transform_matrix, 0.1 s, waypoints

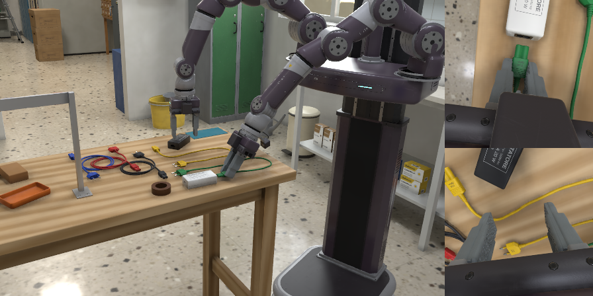R 401 -444 75, 1 0 -100, -81 58 -1, 63. L 464 -206 21, 48 -22 -85, -41 -91 0, 19. Base. Camera 1466 555 595, -73 -57 -37, -62 78 2
right matrix: -0.584 -0.812 0.014 0.401 -0.812 0.584 0.003 -0.444 -0.010 -0.010 -1.000 0.075; gripper: 0.063
left matrix: 0.774 -0.414 0.478 0.464 -0.352 -0.910 -0.218 -0.206 0.526 0.000 -0.851 0.021; gripper: 0.019
base: 0.000 0.000 0.000

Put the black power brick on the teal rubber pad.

right matrix: -0.902 -0.432 0.011 0.354 -0.432 0.902 -0.003 -0.498 -0.009 -0.008 -1.000 0.071
left matrix: 0.776 -0.414 0.476 0.465 -0.353 -0.910 -0.217 -0.205 0.523 0.000 -0.852 0.020; gripper: 0.000
base: 0.001 0.000 0.001
